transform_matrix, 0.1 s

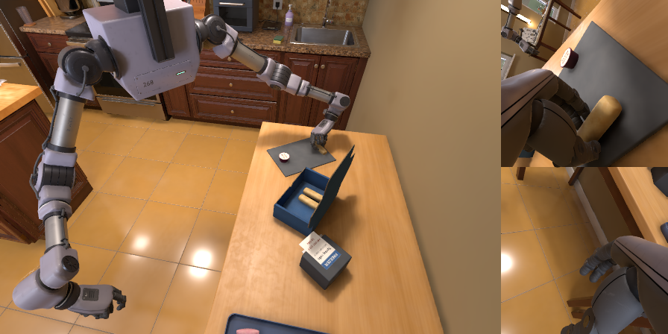R 438 -501 12, 3 -22 -97, 32 92 -20, 70, tips 15 4 124, 24 89 125, 5 89 125, -11 40 66, -27 38 59. L 389 568 25, 34 -14 -93, 26 96 -5, 22, tips 15 -25 124, 22 -63 125, 5 -62 125, -11 -40 62, -27 -37 55. Base. Camera 910 -321 858, -54 46 -71, 65 76 0
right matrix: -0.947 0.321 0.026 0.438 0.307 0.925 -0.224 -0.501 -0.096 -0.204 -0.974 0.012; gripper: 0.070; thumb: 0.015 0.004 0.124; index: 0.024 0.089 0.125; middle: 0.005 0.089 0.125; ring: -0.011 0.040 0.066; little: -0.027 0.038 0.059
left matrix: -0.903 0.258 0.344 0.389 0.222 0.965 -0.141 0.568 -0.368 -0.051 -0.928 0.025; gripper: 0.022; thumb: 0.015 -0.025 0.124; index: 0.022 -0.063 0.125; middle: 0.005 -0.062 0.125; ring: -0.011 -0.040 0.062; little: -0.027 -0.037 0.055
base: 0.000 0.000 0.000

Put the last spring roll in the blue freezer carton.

right little: -0.027 0.038 0.058
left matrix: -0.903 0.258 0.344 0.389 0.222 0.965 -0.141 0.568 -0.368 -0.051 -0.928 0.035; gripper: 0.007; thumb: 0.016 -0.036 0.121; index: 0.022 -0.058 0.124; middle: 0.005 -0.057 0.123; ring: -0.011 -0.040 0.061; little: -0.027 -0.037 0.054
